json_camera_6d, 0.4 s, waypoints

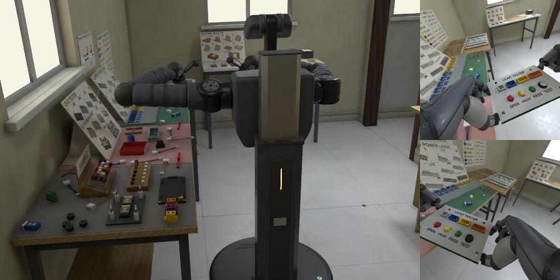R 82 -220 2029, -36 91 21, -28 -32 91, 30, tips 15 16 124, 15 78 125, 6 43 75, -10 40 66, -22 39 60. L -85 -198 1987, 44 80 41, 26 32 -91, 30, tips 15 -16 124, 15 -78 125, 6 -44 74, -10 -40 66, -22 -39 60. Base. Camera 659, -4 -94 -35
{"right": {"position": [0.082, -0.220, 2.029], "rotation": [-0.889, -0.273, -0.368, -0.278, -0.317, 0.907], "gripper": 0.030, "thumb": [0.015, 0.016, 0.124], "index": [0.015, 0.078, 0.125], "middle": [0.006, 0.043, 0.075], "ring": [-0.010, 0.040, 0.066], "little": [-0.022, 0.039, 0.060]}, "left": {"position": [-0.085, -0.198, 1.987], "rotation": [0.858, -0.509, 0.065, 0.260, 0.321, -0.911], "gripper": 0.030, "thumb": [0.015, -0.016, 0.124], "index": [0.015, -0.078, 0.125], "middle": [0.006, -0.044, 0.074], "ring": [-0.010, -0.040, 0.066], "little": [-0.022, -0.039, 0.060]}, "base": [0.000, 0.000, 0.000]}

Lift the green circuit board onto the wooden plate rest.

{"right": {"position": [0.080, -0.221, 2.024], "rotation": [-0.886, -0.273, -0.375, -0.284, -0.321, 0.903], "gripper": 0.030, "thumb": [0.019, 0.016, 0.124], "index": [0.016, 0.078, 0.126], "middle": [0.006, 0.043, 0.074], "ring": [-0.010, 0.040, 0.065], "little": [-0.021, 0.038, 0.060]}, "left": {"position": [-0.083, -0.199, 1.983], "rotation": [0.858, -0.510, 0.059, 0.256, 0.326, -0.910], "gripper": 0.030, "thumb": [0.018, -0.016, 0.125], "index": [0.016, -0.078, 0.126], "middle": [0.006, -0.044, 0.075], "ring": [-0.010, -0.040, 0.067], "little": [-0.021, -0.039, 0.060]}, "base": [0.015, 0.000, 0.000]}
